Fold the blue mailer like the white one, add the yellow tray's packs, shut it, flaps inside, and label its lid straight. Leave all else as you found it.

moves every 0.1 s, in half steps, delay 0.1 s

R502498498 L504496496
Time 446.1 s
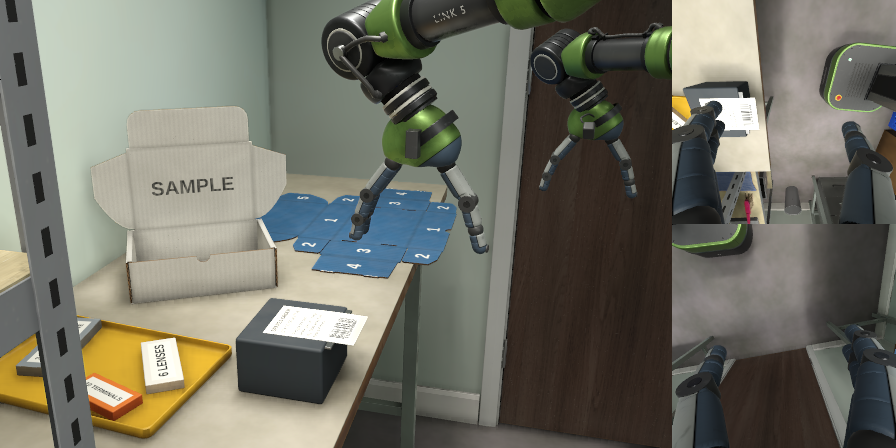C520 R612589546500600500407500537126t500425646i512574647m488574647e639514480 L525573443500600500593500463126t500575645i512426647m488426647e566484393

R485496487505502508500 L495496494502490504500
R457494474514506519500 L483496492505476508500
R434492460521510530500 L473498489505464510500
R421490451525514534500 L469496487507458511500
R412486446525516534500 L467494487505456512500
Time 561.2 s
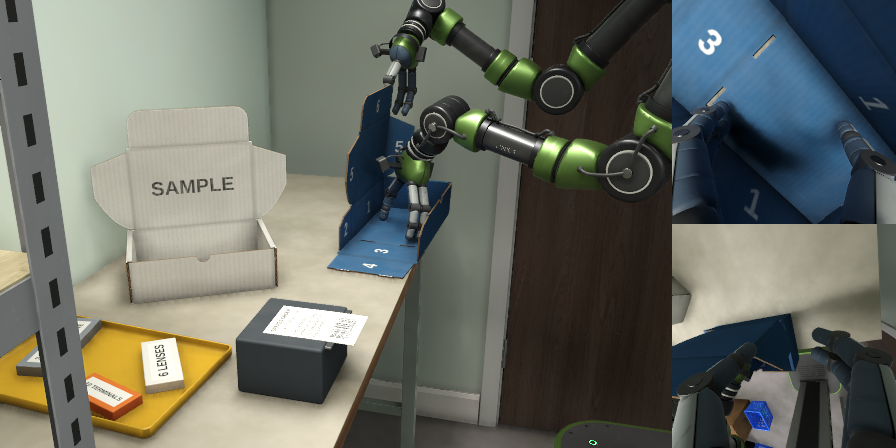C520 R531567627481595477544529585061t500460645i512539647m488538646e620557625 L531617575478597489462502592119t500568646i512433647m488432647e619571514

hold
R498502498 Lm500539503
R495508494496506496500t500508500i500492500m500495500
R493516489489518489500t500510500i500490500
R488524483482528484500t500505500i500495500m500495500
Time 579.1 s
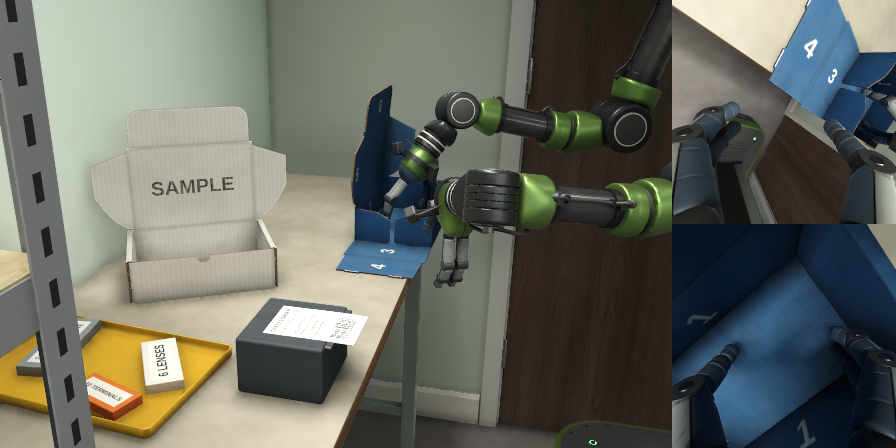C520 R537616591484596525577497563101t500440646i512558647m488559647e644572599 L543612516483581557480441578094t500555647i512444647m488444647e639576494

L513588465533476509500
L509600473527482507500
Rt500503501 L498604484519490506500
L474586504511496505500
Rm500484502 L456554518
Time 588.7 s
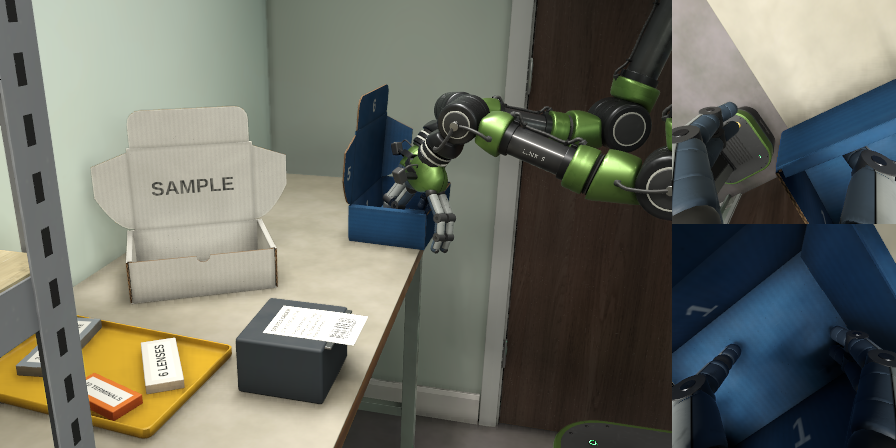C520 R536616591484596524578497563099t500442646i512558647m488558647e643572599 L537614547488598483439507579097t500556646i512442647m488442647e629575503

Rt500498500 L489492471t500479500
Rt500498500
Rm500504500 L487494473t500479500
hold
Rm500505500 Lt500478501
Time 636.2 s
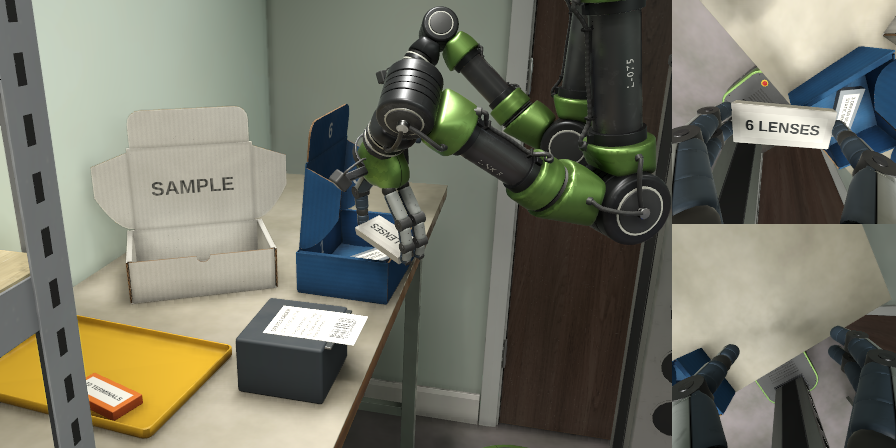C520 R531580603487598517567496574100t500441645i512558647m488557647e613576577 L521589490513598515450494586105t500561646i512439647m488438647e599574474

L534504627487526485500
L509506620486518501500
L480506602488508521500
L454508583489498535500
L440510568490494543500
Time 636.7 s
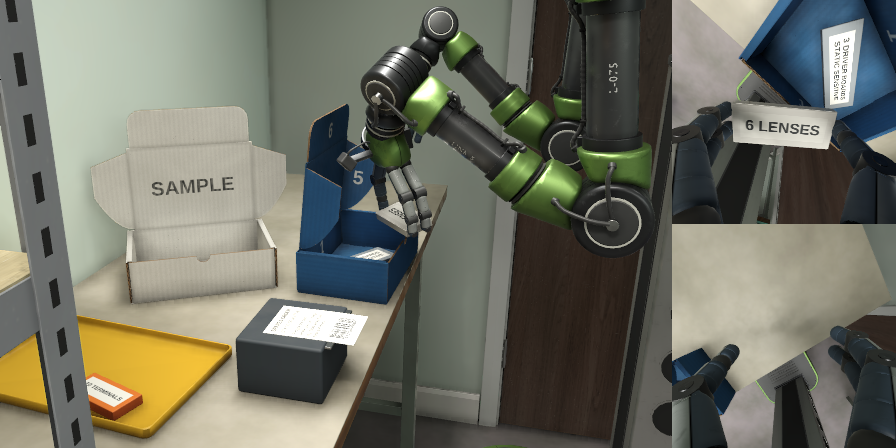C520 R531581603487598517567496574100t500441645i512558647m488557647e613576577 L523591515516599501462505592105t500561646i512439647m488438647e590575467

L441524558490494543500
L448544547491494537500
L461564532495496527500
L476574518
L487572507501500508500
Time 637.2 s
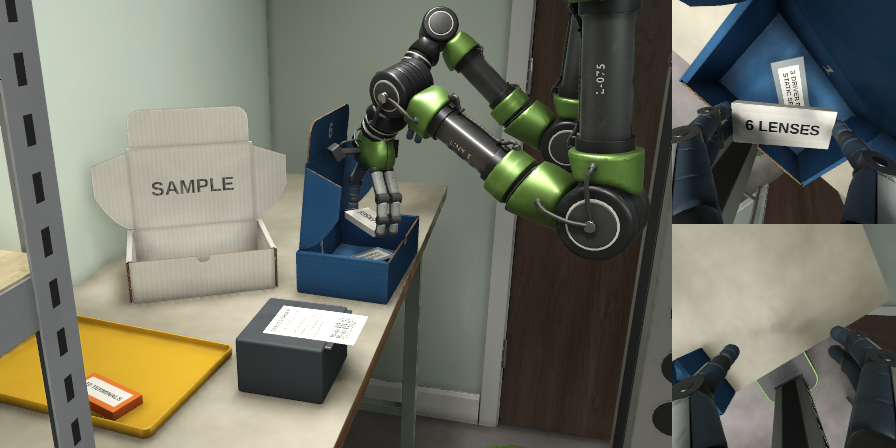C520 R531581603487598517567496574100t500441645i512558647m488557647e614576577 L512599525491599494458501591105t500561646i512439647m488438647e590575465

L494564501
L498554498
L500546498
L502534500
L502520500
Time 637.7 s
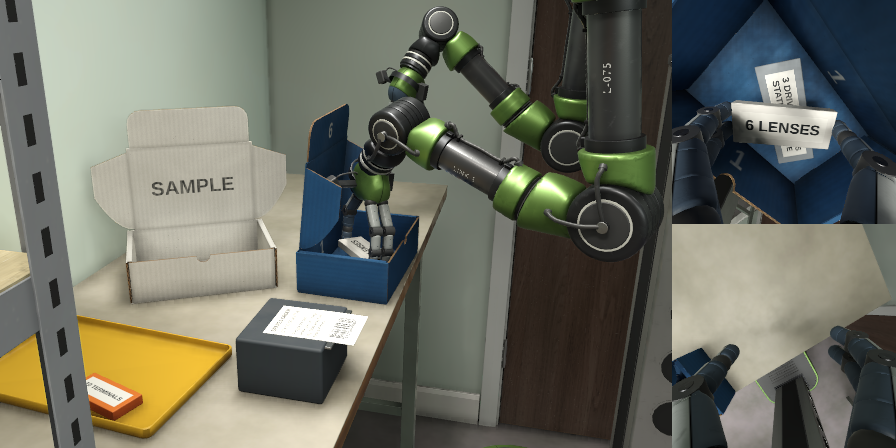C520 R531581603487598517567496574100t500441645i512558647m488557647e614576577 L511612526489599495458500591105t500561646i512439647m488438647e592575462

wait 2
Li500509502m500505501
hold
Lt500494501i500507502m500504501
Lt500498500i500502500m500501500
Lt500501500i500499500m500499500
Lt500502500i500498500m500498500
Lt500503500i500497500m500497500
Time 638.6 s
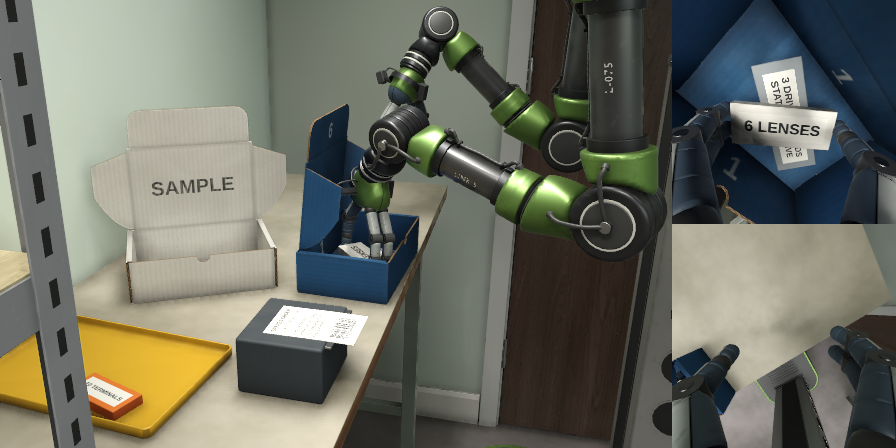C520 R531581603487598517567496574100t500441645i512558647m488557647e614576577 L511614526489599495458500591108t500562646i512437647m488437646e593575462

Lt500504500i500496500m500496500
Lt500505500
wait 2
Lt500501500
L502494498
L502472498
L502446500
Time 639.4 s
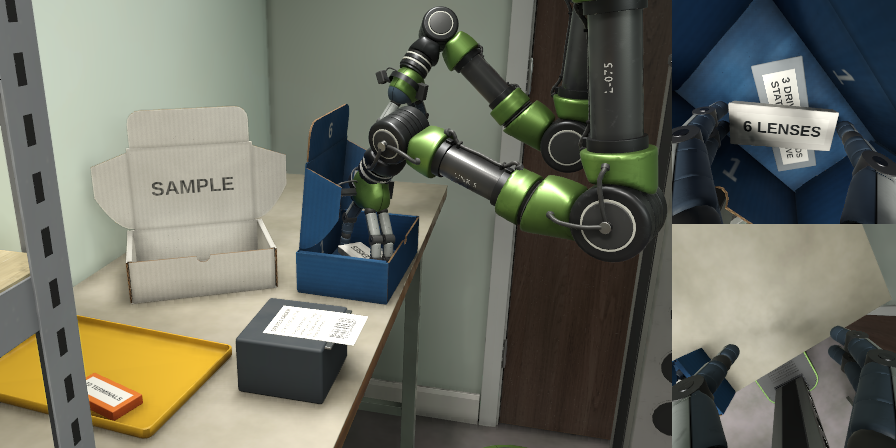C520 R531581603487598517567496574100t500441645i512558647m488557647e613576577 L511613526489599495458500591119t500569646i512432647m488432646e592575462

L502418500
L508404497500500498500
L524406482503502488500
L543422464506504475500
L557448448509506463500
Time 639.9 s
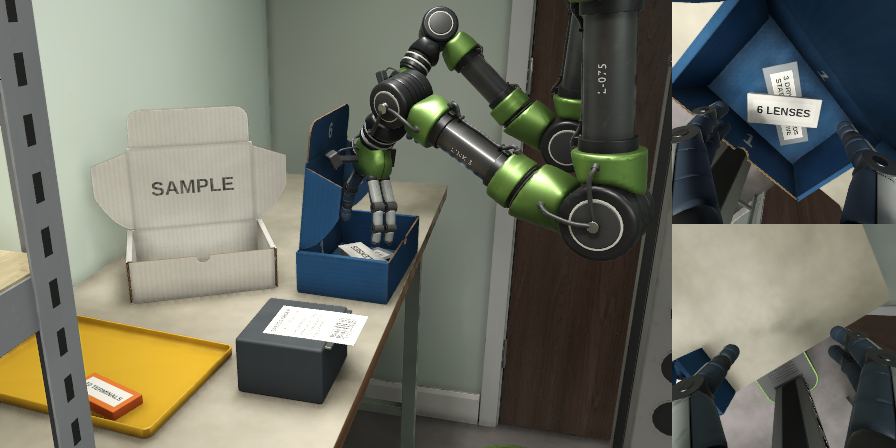C520 R531581603487598517567496574100t500441645i512558647m488557647e614576577 L513596524492600496458500591119t500569646i512432647m488432646e589575465

L563470440510506457500
L563484426510504455500
L554488410512500461500
L524492393512490477500
L490492378512480497500
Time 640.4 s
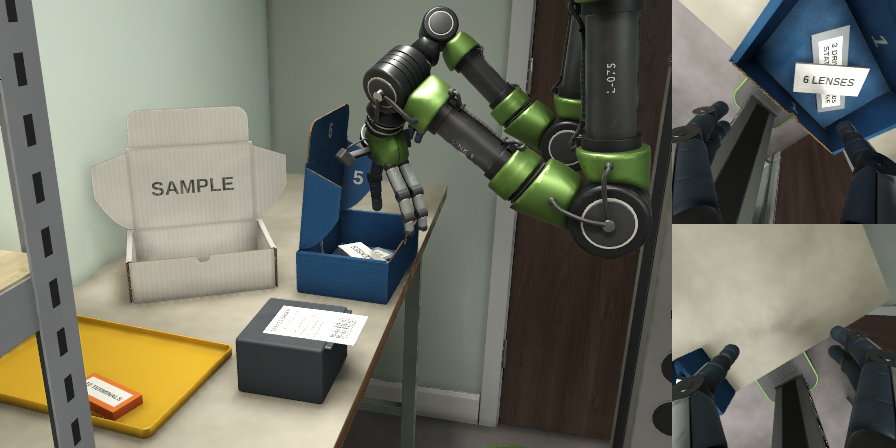C520 R531581603487598516567496574100t500441645i512558647m488557647e613576577 L525590509521598504461504592119t500569646i512432647m488432646e594575469

L466496371511470511500
L453496368510468517500
L447496370508466519500
L440498373504468520500
L425498385500472518500
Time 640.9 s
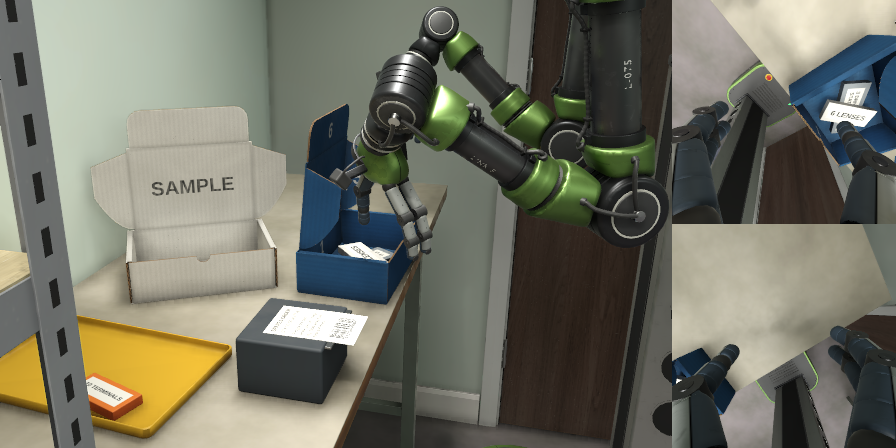C520 R531580603487598516567496574100t500441645i512558647m488557647e613576577 L517589483511598517442493581119t500569646i512432647m488432646e595575477

L408498398495476515500
L393498412491482509500
L384498423489484507500
L381498429486486505500
L381496433486488505500
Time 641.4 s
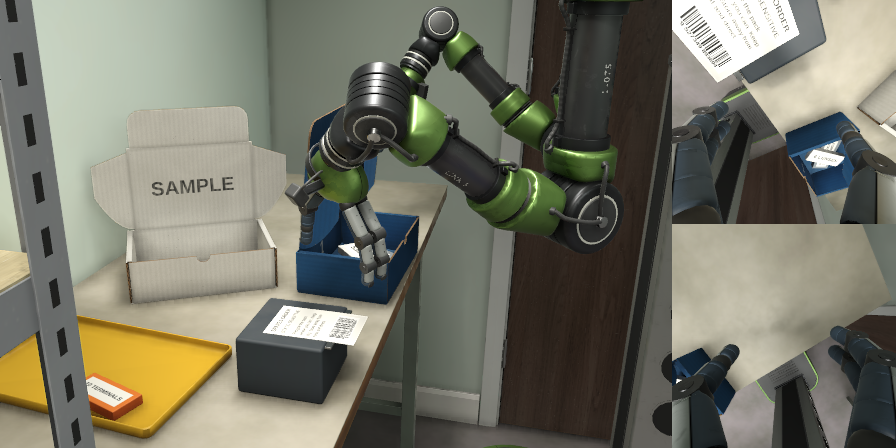C520 R531580603487598517567496574100t500441645i512558647m488557647e614576577 L495589462500599514431490572119t500569646i512432647m488432646e574576471

L379496433486488505500
L381496433486488505500
L381498433486488505500
L381500433486488505500
L381506433486488505500
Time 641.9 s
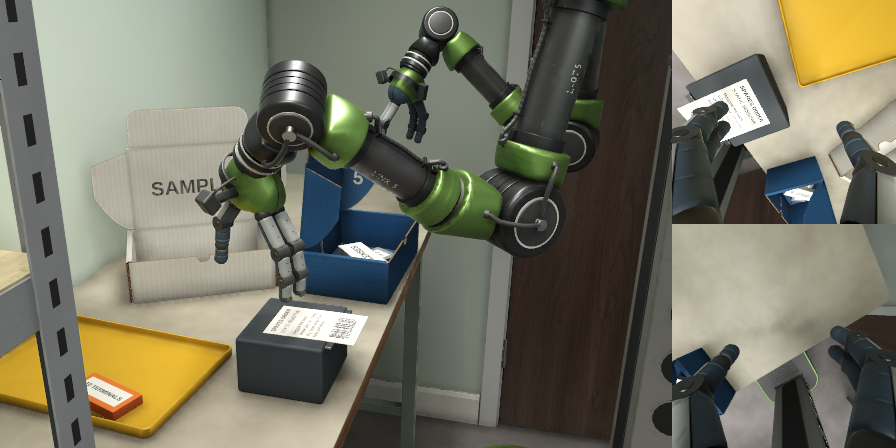C520 R531580603487598517567496574100t500441645i512558647m488557647e614576577 L469588447497600504425495566119t500569646i512432647m488432646e553572462

L381512433486488505500
L383520433486488505500
L383524435488488505500
L383528435488488505500
L390528440489488507500
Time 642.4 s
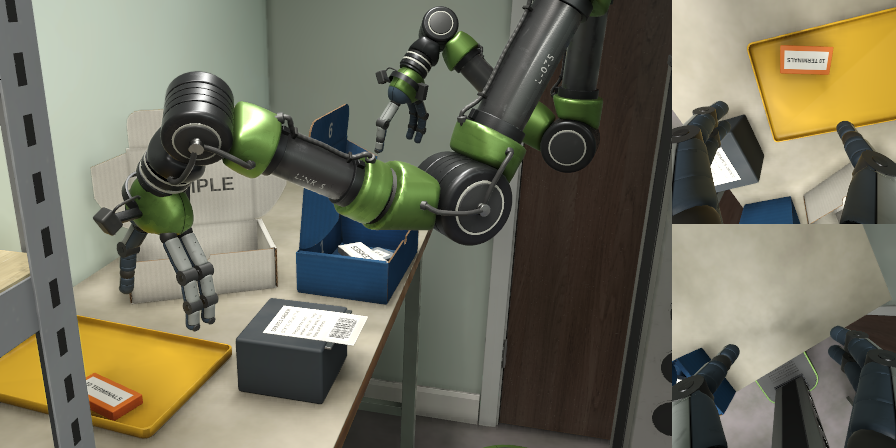C520 R531580603487598517567496574100t500441645i512558647m488557647e614576577 L443592432495600495420499559119t500569646i512432647m488432646e534563455

L426520457490492505500
L464508479
hold
hold
hold
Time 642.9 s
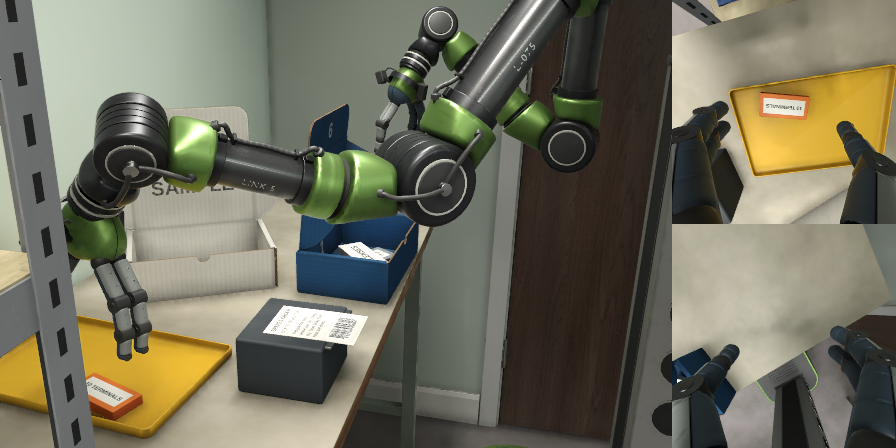C520 R531580602487598517567496574100t500441645i512558647m488557647e614576577 L430595425494599490417500556119t500569646i512432647m488432646e527558452

L502500502
L502516504t500495500i500505500m500506500
L507546505
L511568507500498502500t500495500i500505500m500506500
L511574507t500495500i500504500m500505500
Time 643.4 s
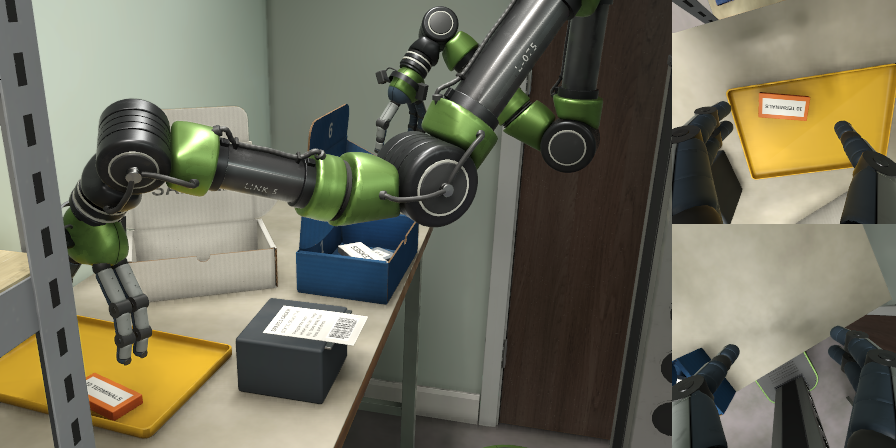C520 R531580602487598517567496574100t500441645i512558647m488557647e614576577 L431600426493599490417500556110t500565646i512437647m488438646e529560453

L507566505t500499500i500501500m500501500
L502554502t500494501i500504501m500506501
L500546498t500498500i500503500m500501500
L500542496t500496501m500505501
L502532496t500500499m500499500
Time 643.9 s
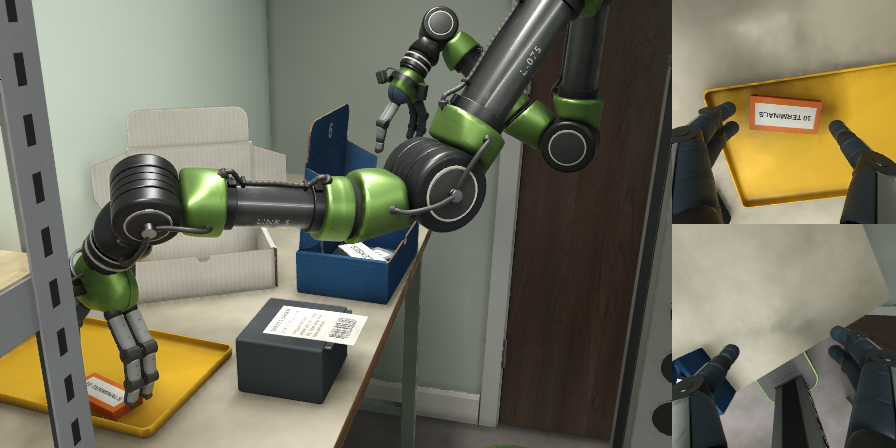C520 R531580602487598517567496574100t500441645i512558647m488557647e614576577 L431614426493599490417500555100t500559646i512441647m488442647e530561454

hold
hold
Lt500501500
L502504500500500500500m500498500
hold
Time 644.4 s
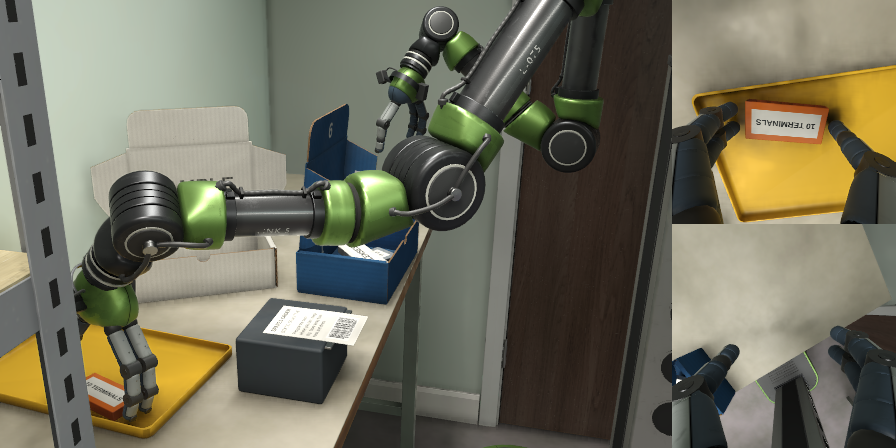C520 R531580603487598517567496574100t500441645i512558647m488557647e614576577 L431616426493599490417500555100t500559645i512442647m488443647e530560453

Lm500498500
L504504500t500496500i500503500m500504500
Lt500488500i500511500m500512500
Li500511500m500512500
Lt500499500i500501500m500503501
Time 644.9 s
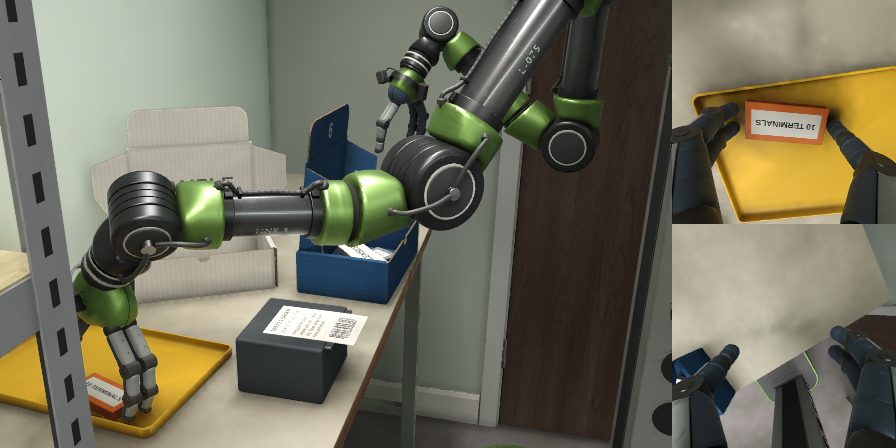C520 R531580603487598517567496574100t500441645i512558647m488557647e614576577 L431616426494599489416501555090t500553646i512448647m488445646e530560453

Lt500497500i500502500m500506501
Lt500494500i500505500m500508501
L502502502t500490500i500508500m500511501
L502492502i500508500m500512501
L502480502t500492500i500510500m500512501
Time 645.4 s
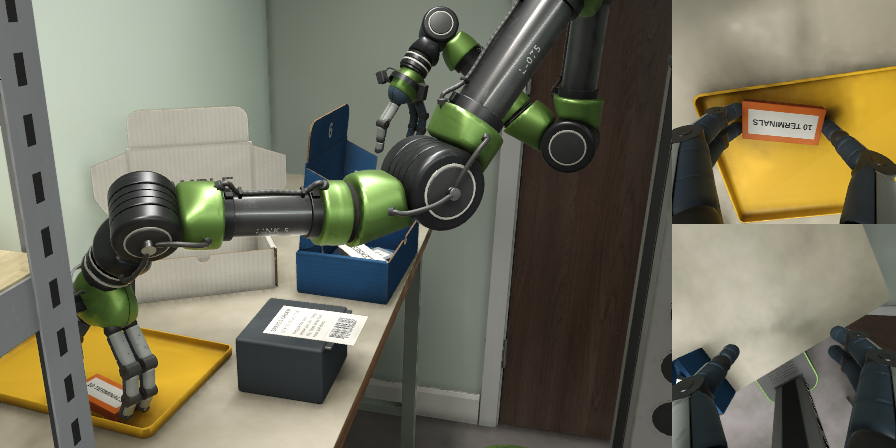C520 R531580603487598517567496574100t500441645i512558647m488557647e614576577 L431616426494599489417501555083t500549646i512449647m488449646e530560453

L502462502t500492500
L502444500t500491500m500508500
L502426500
L502412502
L502402502
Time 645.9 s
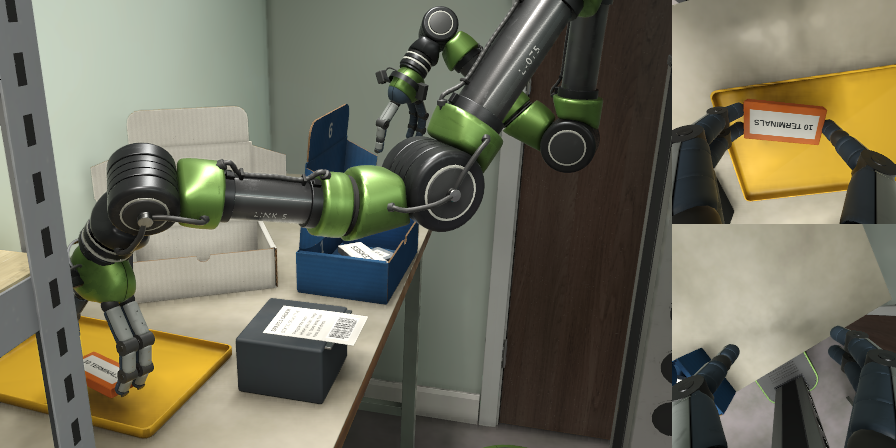C520 R531580602487598517567496574100t500441645i512558647m488557647e614576577 L431605426493599490417500555082t500550645i512450647m488450647e530560453

L509402505
L542426524494504497500
L581454547485506493500
L611476564481508490500
L621480571479508490500
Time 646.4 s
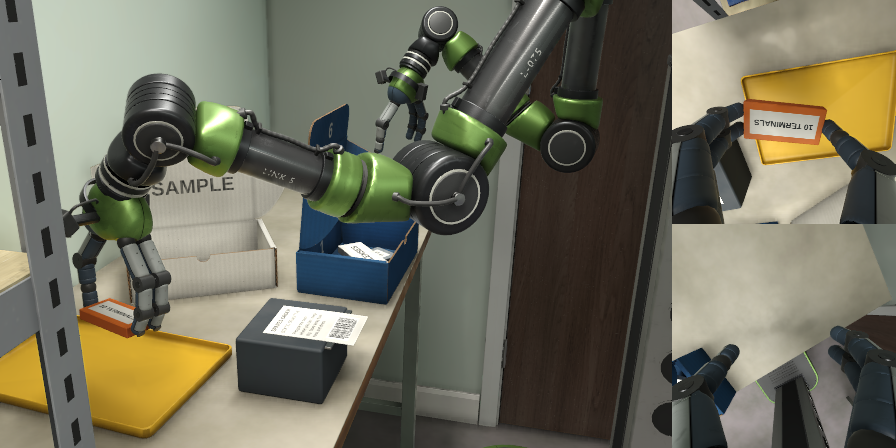C520 R531580602487598517567496574100t500441645i512558647m488557647e614576577 L441591432495598483418506557082t500550645i512450647m488450647e535564458

L623484573479510488500
L621488571479510488500
L621494569479510488500
L621498569479508488500
L623500571479508488500
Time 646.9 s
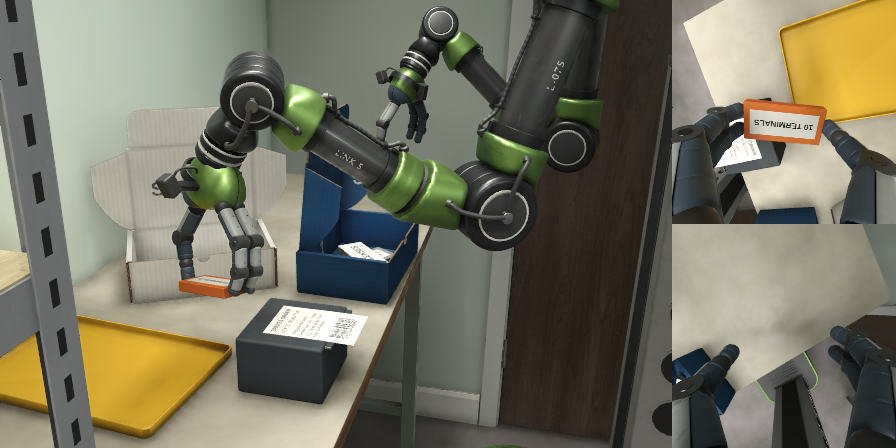C520 R531580603487598517567496574100t500441645i512558647m488557647e614576577 L467588447501595468424521561082t500550645i512450647m488450647e555573468

L623502571477508488500
L623502571477510488500
L623502571479510488500
L621502569479510488500
L621504569479508488500
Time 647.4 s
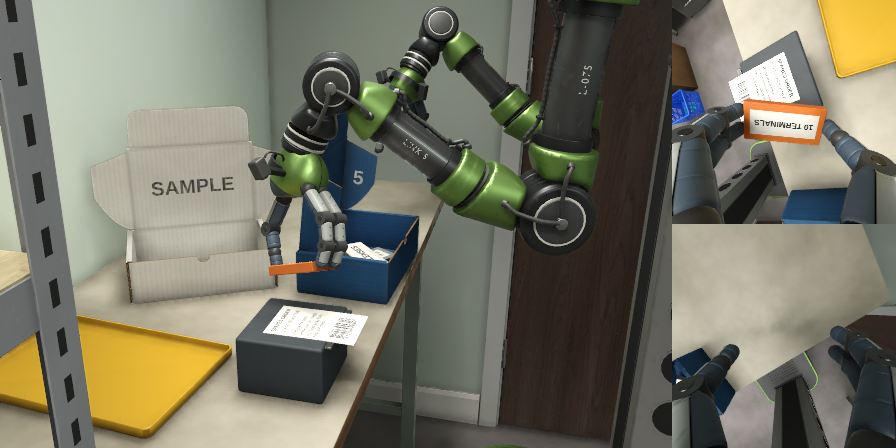C520 R531580603487598517567496574100t500441645i512558647m488557647e614576577 L494589462505588452430537561082t500550645i512450647m488450647e578576473

L618504575481510490500
L610504582485510491500
L594502596495512494500
L579504609504514498500
L566504620510516499500
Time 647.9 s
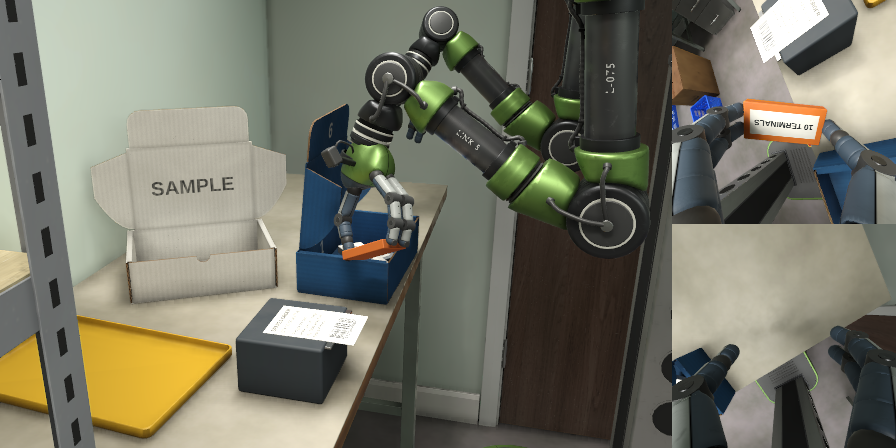C520 R531580603487598517567496574100t500441645i512558647m488557647e613576577 L516589480505583444437546563082t500550645i512450647m488450647e592575466

L560504625512516501500
L556504625514516501500
L550504626516516500500
L525504616526514503500
L494506603537512505500
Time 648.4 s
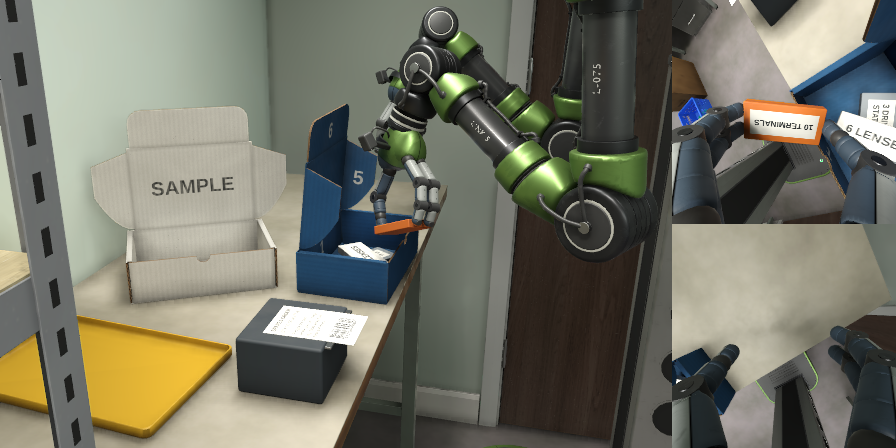C520 R531580603487598517567496574100t500441645i512558647m488557647e613576577 L526590507497588453445538574082t500550645i512450647m488450647e587575463

L464508584545508506500
L446510569549506507500
L437518558549504507500
L438530550547504508500
L451550537535502507500
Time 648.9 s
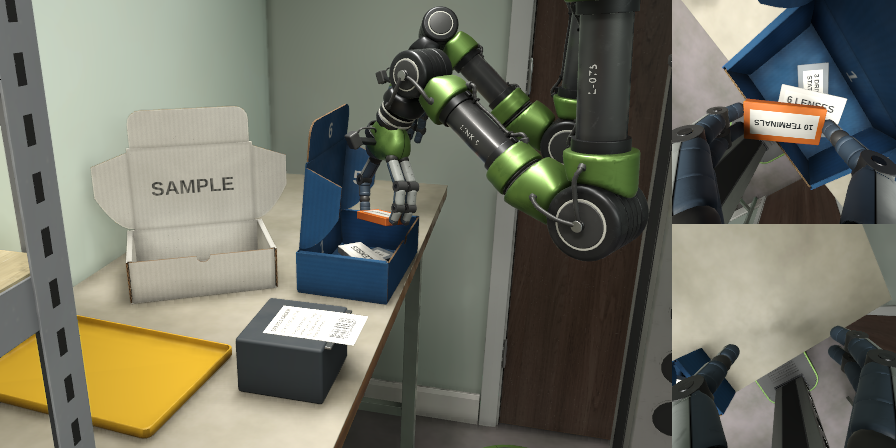C520 R531581603487598517567496574100t500441645i512558647m488557647e614576577 L516594523491598484448509585082t500550645i512450647m488450647e587575465

L470566523520500504500
L485568511510500503500
L492562503
L496552500
L500542500
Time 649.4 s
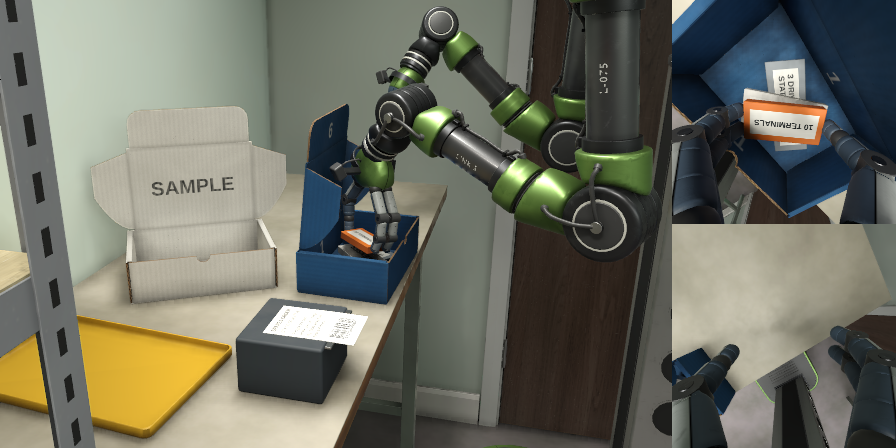C520 R531580603487598517567496574100t500441645i512558647m488557647e614576577 L512607526489599493448500586082t500550645i512450647m488450647e591575462

L502526500
hold
L502508498
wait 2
Rt500492500i500509500m500509500 Lt500495500i500504500m500504500
Rt500486501i500513501m500513501 Lt500501500i500501500m500500501
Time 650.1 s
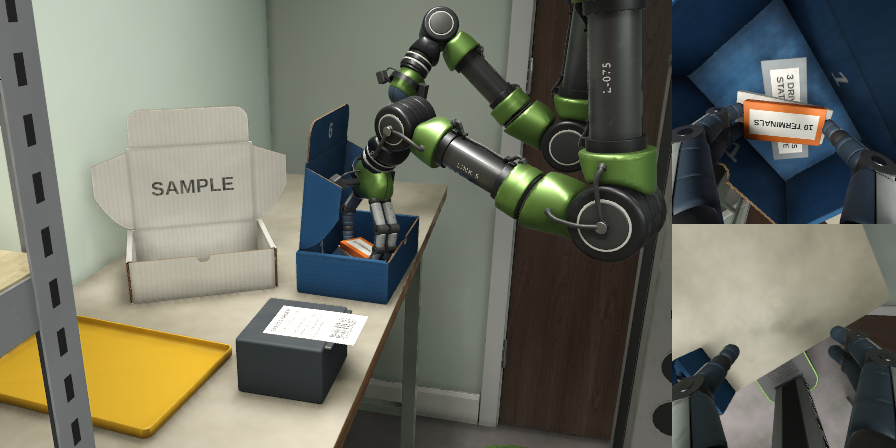C520 R532581603487598517567496574101t500440645i512558647m488558647e614576577 L512610526489599493448500586082t500550645i512450647m488450646e592575462

Ri500511500 Lt500502500i500498500m500498500
Rt500492499i500508499m500509499 Lt500503500i500497500m500497500
Rt500497499 Lt500503500i500496500m500496500
Lt500506500i500494500m500493500
Rt500499500 Lt500507500i500496500m500493501
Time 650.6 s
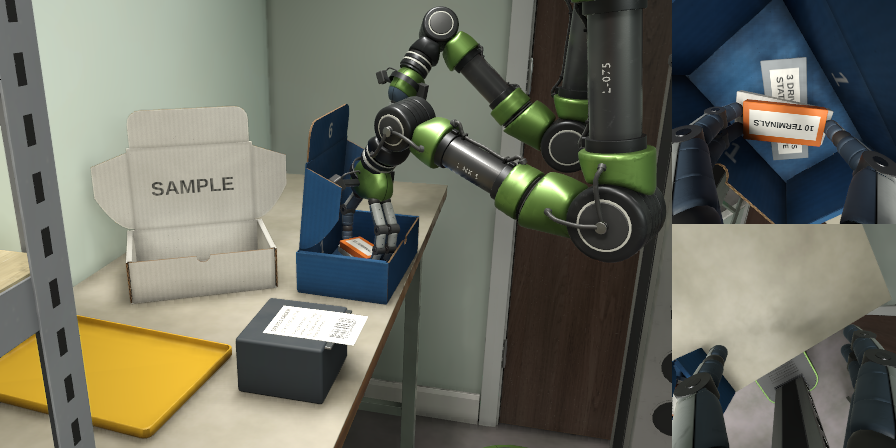C520 R532581603487598517567496574126t500426645i512573647m488573647e614576577 L511610526489599493448500586089t500553645i512447647m488447645e592575462

Lt500507500
Lm500497501
Lt500501500m500499501
L502488498
L502464500t500497501i500502500m500503501
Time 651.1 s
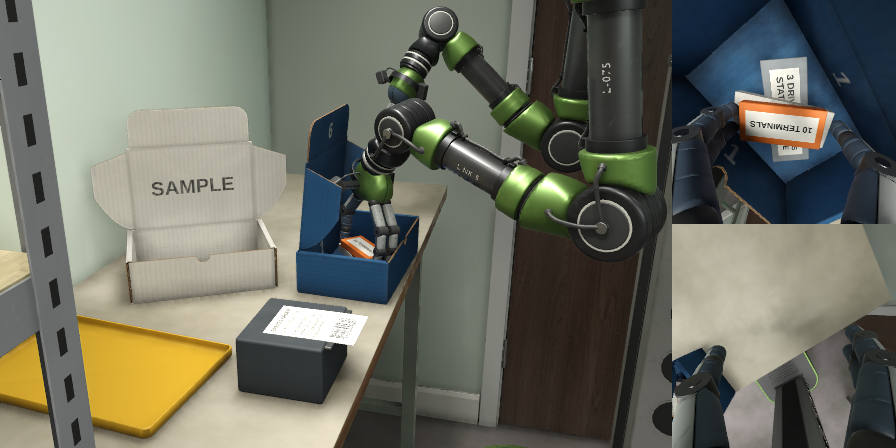C520 R531581603487598517567496574126t500425645i512574646m488574646e613576577 L512611526489599493448500586101t500561645i512444647m488441647e592575462

R505502487496494502500 L504434500500500500500t500493501i500505500m500506500
R507508467492480505500 L508410497t500490502i500507501m500509501
R507514449489470507500 L521410488490500497500t500491501
R508520439485464507500 L539428470475498494500t500503499i500496500m500498500
R510526435485462507500 L556454456463496493500
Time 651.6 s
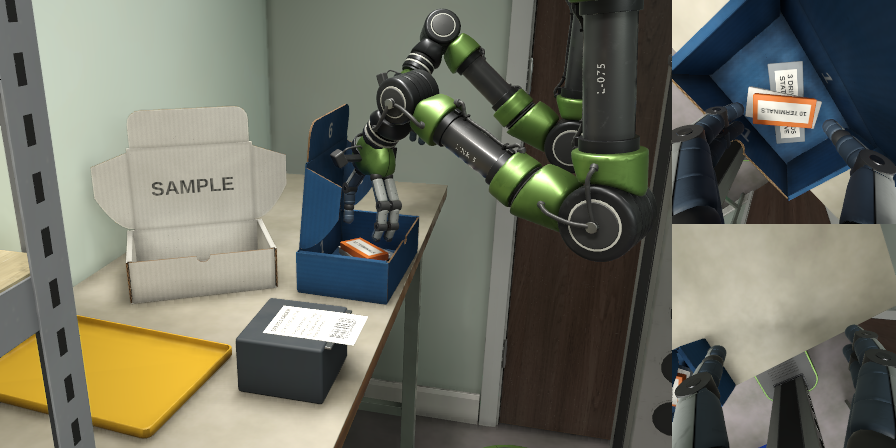C520 R532582597483598510558502581126t500425645i512574646m488574646e617576576 L513596525490599491448503586084t500551647i512450647m488449648e588575465

R512532433487460509500 L564474450457496492500m500495499
R513542428489460511500 L565486448463500489500
R517550424491460513500 L563490446475508486500
R524558419496466516500 L554494453493516485500
R534564414504474520500 L535496467513522487500
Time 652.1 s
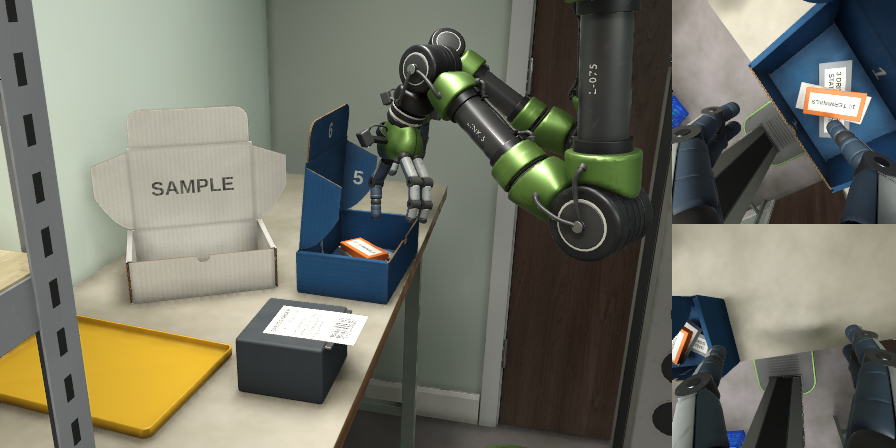C520 R534591582475597496531512594126t500425645i512574646m488574646e629575572 L527591514496594467451527583096t500557645i512444647m488444647e589575461

R546562411510486523500 L516498480527522487500
R556550414515500527500 L503500490535522489500
R561534424517512527500 L492500497537522490500
R558516438516520525500 L484500502535520491500
R551504449514524521500 L476500504531518493500
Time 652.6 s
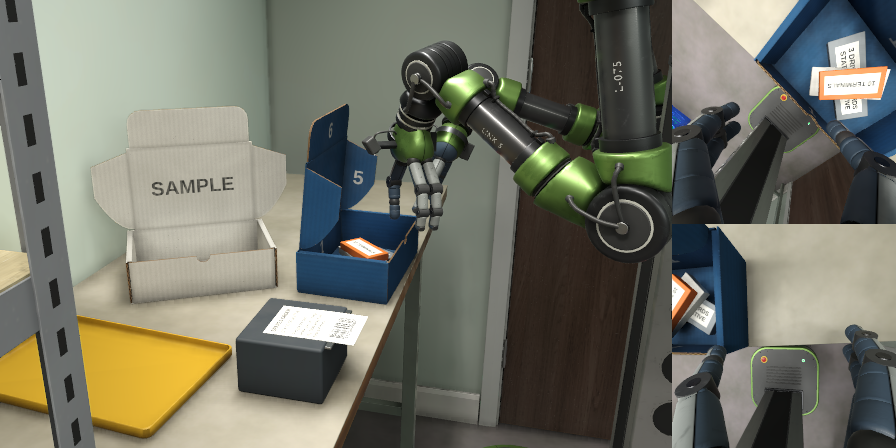C520 R544602563459591504526508596126t500425645i512574646m488574646e659564579 L529591511501599487467512594096t500557645i512444647m488444647e598573461

R544496458512524519500 L467500507527516493500
R538490460510522519500 L457500510526516494500
R536486460508520517500 L451500513524514494500
R525486467503514514500 L461500510518510494500
L478500504510506497500
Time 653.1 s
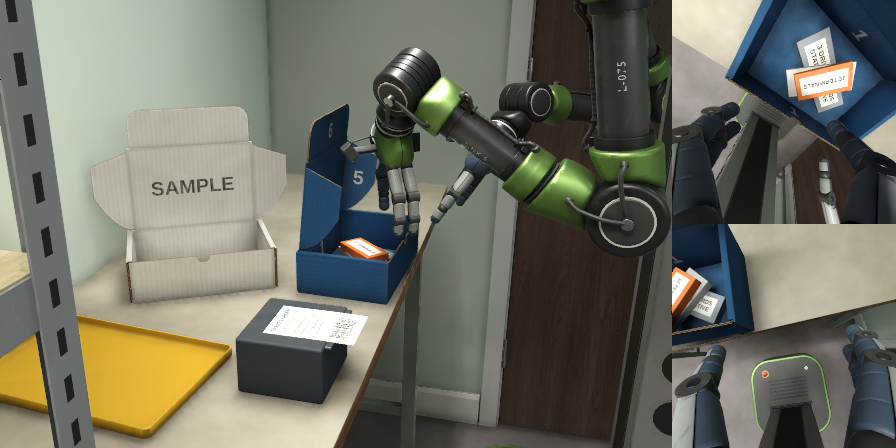C520 R554601555450584519541504591126t500425645i512574646m488574646e657558612 L521591513506600507479494598096t500557645i512444647m488444647e594575468

R503496492500502504500
hold
hold
hold
hold
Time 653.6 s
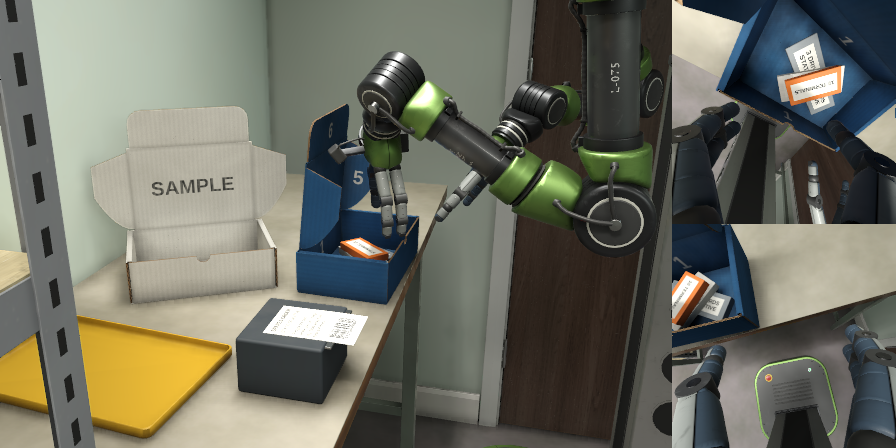C520 R554600553448583520542505590126t500425645i512574646m488574646e655557615 L519591514507599510481492598096t500557645i512444647m488444647e593575468

hold
R498500498 L500500498
hold
L500500498
hold
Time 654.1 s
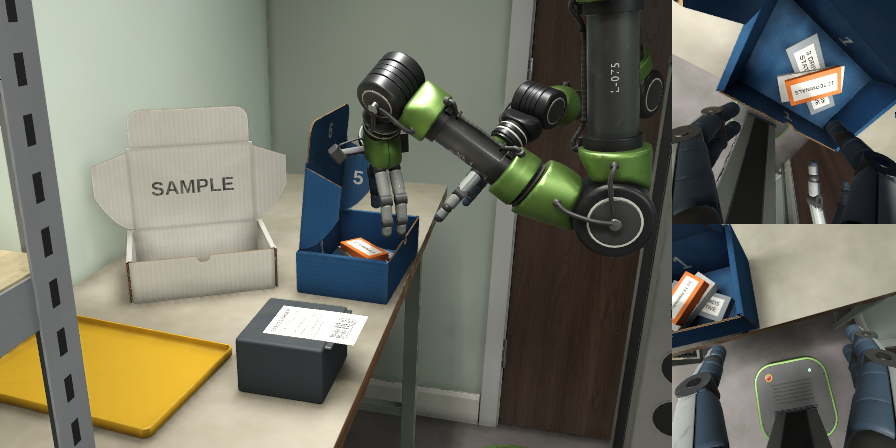C520 R554600553448583520542505590126t500425645i512574646m488574646e655558614 L519591514507599510481492598096t500557645i512444647m488444647e593575468

hold
R500498498 L500498498
R502488498e498488502 L500488498e502488500
R502474498e498474502 L500474498e502472500
R502456500e498458502 L500456500e502458500
R500442500e500452500 L502442500e498452500
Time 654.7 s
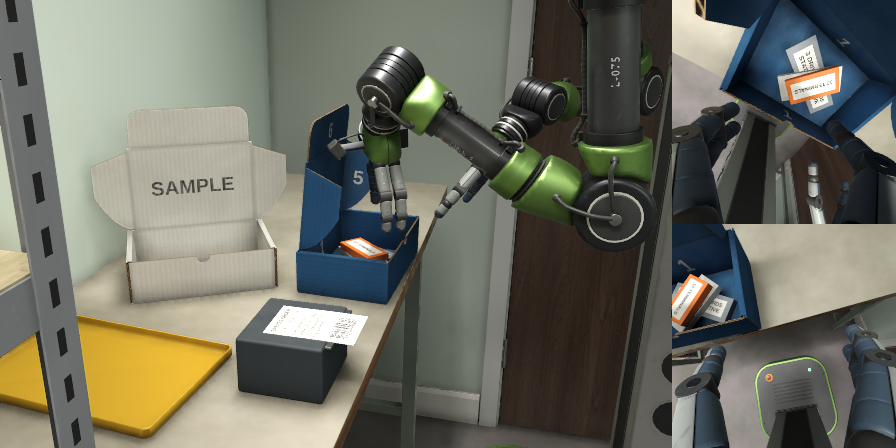C520 R554596553448583520542505590126t500425645i512574646m488574646e655554615 L519587513507599510481492598096t500557645i512444647m488444647e593571468

R500436500e500450500 L502436500e496450500
R500440498e498450500 L502442500e498448500
R500448498e498448500 L500448500e500448500
R500448500e500448500 L500448498e502446500
R500448500e500446500 L500448498e502446500
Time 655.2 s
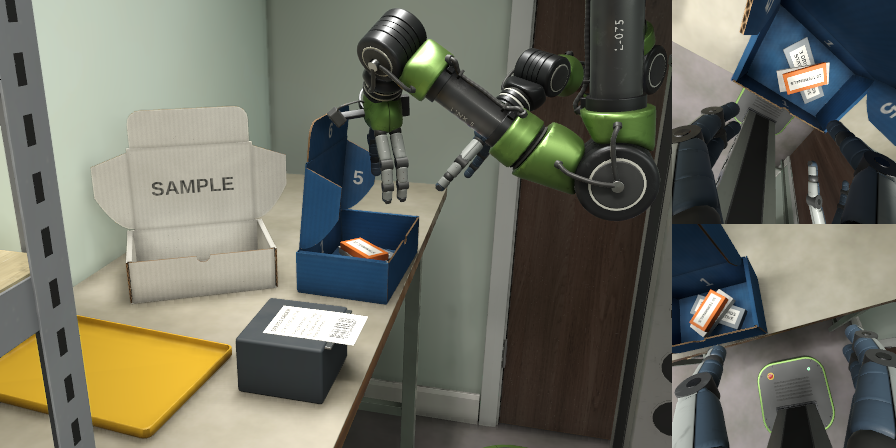C520 R554584553448583520542505590126t500425645i512574646m488574646e655543614 L519574514507599510481492598096t500557645i512444647m488444647e592560469

R502446500e500446502 L502446498e502446500
R502448500e498446502 L502446500e502446500
R502450500e500446502 L502450500e504446500
R500460500e500448502 L500460500e508448497
Re500466500 Le508464497
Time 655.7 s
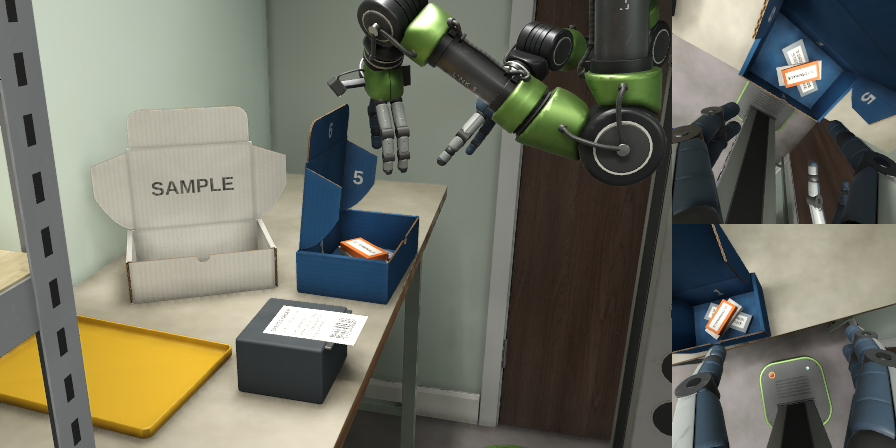C520 R554573553448583520543505590126t500425645i512574646m488574646e655531615 L519563514507599510481492598096t500557645i512444647m488444647e592548469

R500490498
hold
hold
hold
hold
B498506502
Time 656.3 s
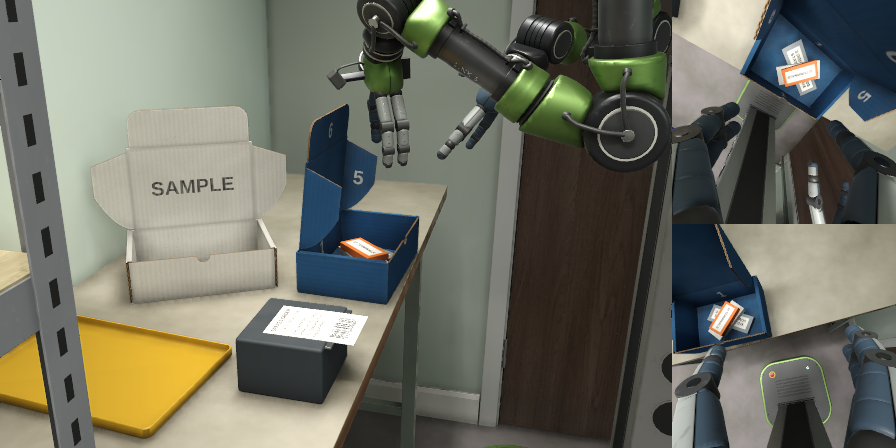C520 R554572553448583520542505590126t500425645i512574646m488574646e655529614 L519562514507599510481492598096t500557645i512444647m488444647e593546468

L502498498 B493519505
L501498494 B487534508
B483545510
B482550512
B482549512
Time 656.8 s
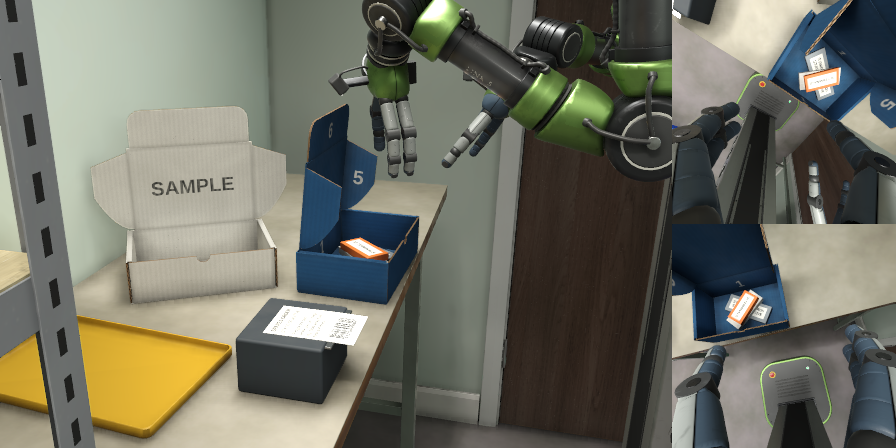C520 R553572531447583519539504592126t500425645i512574646m488574646e652530596 L520562490506599510478492597096t500557645i512444647m488444647e596546448

B484542510
B489530507
B495515503
hold
hold
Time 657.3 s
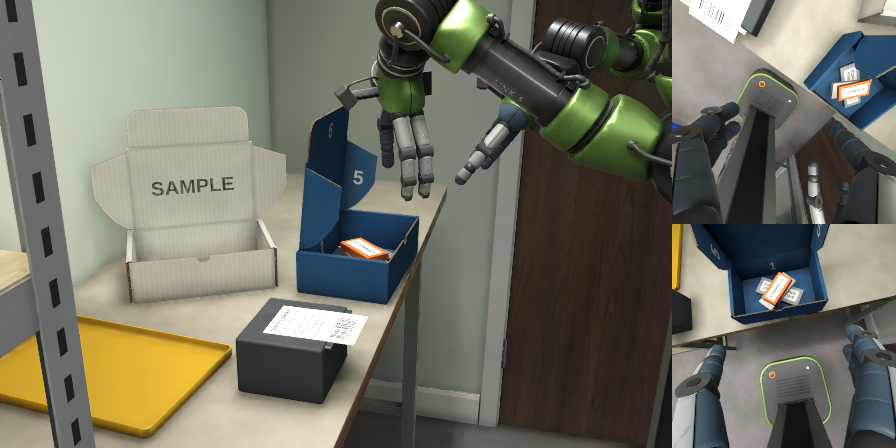C520 R554571515447583518538504593126t500425645i512574646m488574646e653529582 L522562473506599510476491597096t500557645i512444647m488444647e597546433

hold
R500500496
hold
hold
hold
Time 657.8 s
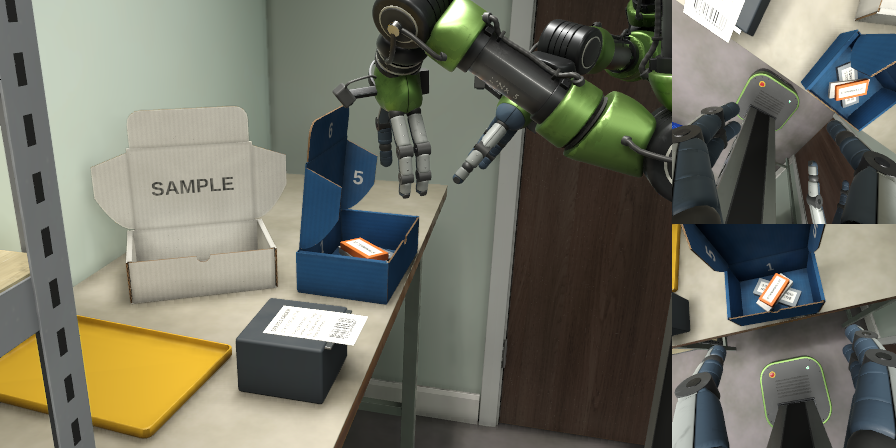C520 R554572516447583517538505593126t500425645i512574646m488574646e652529582 L521562474506599510476492597096t500557645i512444647m488444647e597546433

hold
hold
R482536502 L462518502t500506500i500494500m500494500
R464574501 L421538497t500510500i500490500m500490500
R450602501 L389550499502500496500
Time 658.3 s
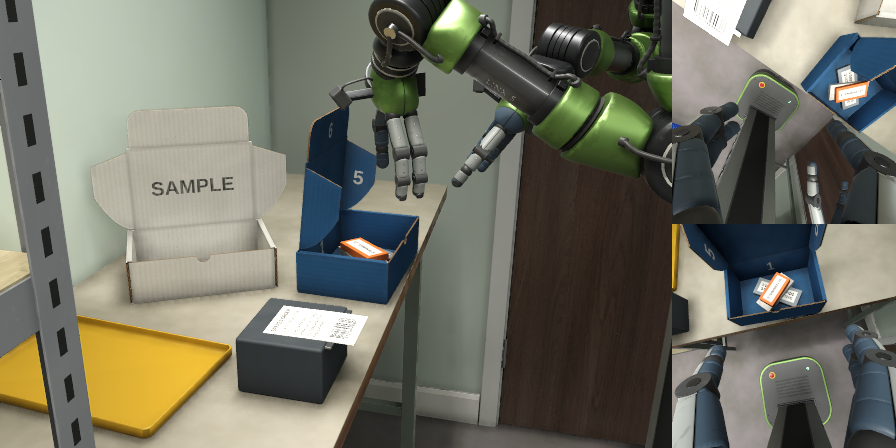C520 R552577516447583517538505593126t500425645i512574646m488574646e653530579 L516565475506599510476492597106t500562645i512439647m488439647e593547434

R446608501 L382546503503498492500
R446608501 L387528519506496481500
R446606503 L397508534509492471500
R448598505 L406494545511490465500
R452584507 L415492552512488461500
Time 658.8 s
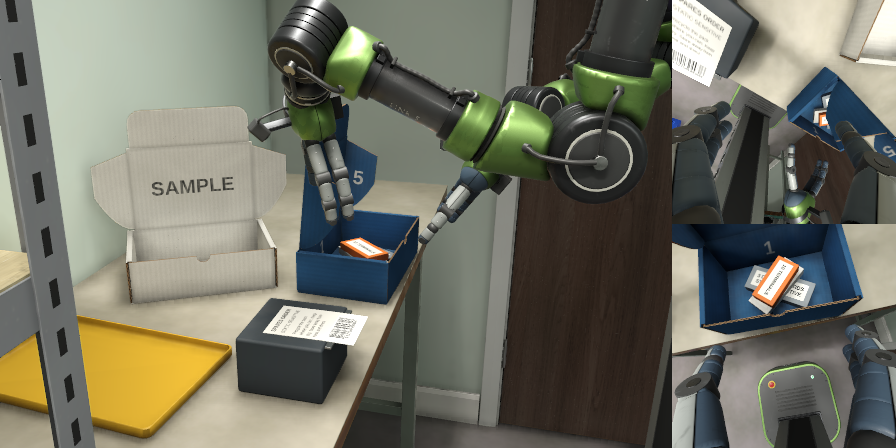C520 R540600517447583518538504593126t500425645i512574646m488574646e649537564 L492571479522596515471492595116t500567645i512434647m488434647e566546440

R457558508 L430494567513488463500
R461534508 L449500579513490467500
R474514506 L484504590510494477500
L517508591507496485500
L542510578505498491500
